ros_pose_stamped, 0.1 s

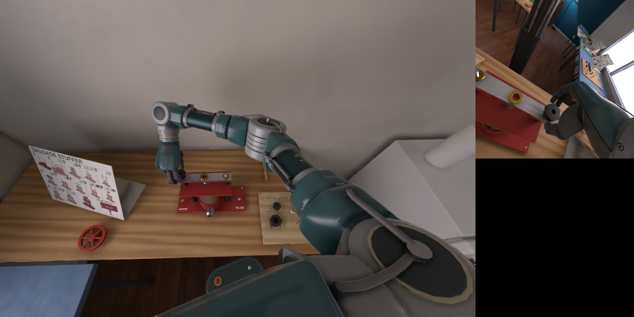R 486 76 281, -2 3 -100, -93 36 3, 41, tips 15 19 124, 24 75 125, 6 74 125, -10 40 66, -22 39 60. Base. Camera 123 -24 839, 53 -19 -83, -33 -94 0
pose: {position: {x: 0.4857, y: 0.0755, z: 0.2807}, orientation: {x: 0.564, y: -0.826, z: -0.019, w: 0.002}}
gripper: {position: 0.0405}
thumb: {thumb_x: 0.0147, thumb_y: 0.0191, thumb_z: 0.1240}
index: {index_x: 0.0236, index_y: 0.0749, index_z: 0.1251}
middle: {middle_x: 0.0063, middle_y: 0.0743, middle_z: 0.1249}
ring: {ring_x: -0.0101, ring_y: 0.0401, ring_z: 0.0660}
little: {little_x: -0.0218, little_y: 0.0387, little_z: 0.0599}
base: {forward: 0.0000, left: 0.0000, turn_left: 0.000}

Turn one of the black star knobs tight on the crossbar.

pose: {position: {x: 0.4860, y: 0.0755, z: 0.2822}, orientation: {x: 0.613, y: -0.790, z: -0.016, w: 0.007}}
gripper: {position: 0.0350}
thumb: {thumb_x: 0.0147, thumb_y: 0.0221, thumb_z: 0.1240}
index: {index_x: 0.0236, index_y: 0.0709, index_z: 0.1251}
middle: {middle_x: 0.0063, middle_y: 0.0703, middle_z: 0.1249}
ring: {ring_x: -0.0102, ring_y: 0.0400, ring_z: 0.0660}
little: {little_x: -0.0216, little_y: 0.0387, little_z: 0.0600}
base: {forward: -0.0001, left: 0.0001, turn_left: 0.000}
